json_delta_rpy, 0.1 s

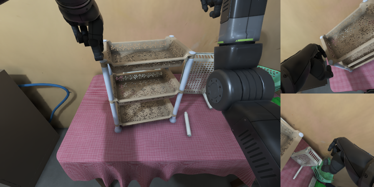R 661 -234 437, 18 -33 -93, 98 9 16, 17, tips 17 24 106, 17 70 107, 6 43 74, -10 40 66, -21 39 60. L 492 108 368, 0 0 -100, -98 -20 0, 17, tips 17 -24 107, 17 -70 108, 6 -44 74, -10 -40 66, -21 -39 59. Base. Head 0 31. Camera 172 0 514, 75 0 -66, 0 -100 0

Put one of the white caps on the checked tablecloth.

{"right": {"position": {"x": -4.7, "y": 8.1, "z": -4.3}, "rotation": {"roll": 3.3, "pitch": 1.8, "yaw": -0.6}}}
